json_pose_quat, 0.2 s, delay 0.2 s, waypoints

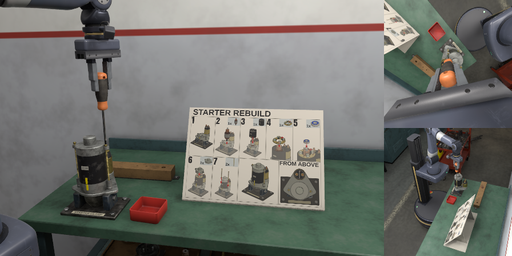R 419 -102 370, -1 0 -100, -97 25 1, 31. Camera -300 -674 495, 88 38 -27, 39 -92 -2
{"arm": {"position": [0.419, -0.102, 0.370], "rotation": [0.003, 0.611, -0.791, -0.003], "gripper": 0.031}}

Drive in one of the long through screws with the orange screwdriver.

{"arm": {"position": [0.417, -0.102, 0.367], "rotation": [0.005, 0.385, -0.923, 0.001], "gripper": 0.023}}
